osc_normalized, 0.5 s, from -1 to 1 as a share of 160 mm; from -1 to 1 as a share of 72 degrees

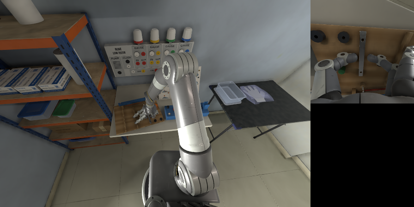R 503 225 855, -4 10 -99, -33 94 10, 26, tips 0 -25 158, 30 122 160, 0 24 160, -30 124 157. Base. Camera 15 158 1683, 61 1 -79, 2 -100 0

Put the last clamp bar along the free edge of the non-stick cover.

[0.002, 0.000, -0.011, 0.000, 0.000, 0.000, 0.79, 0.000, 0.026, 0.001, 0.000, -0.007, 0.007, 0.000, -0.029, 0.001, 0.000, 0.000, 0.000, 0.000, 0.000, 0.000]
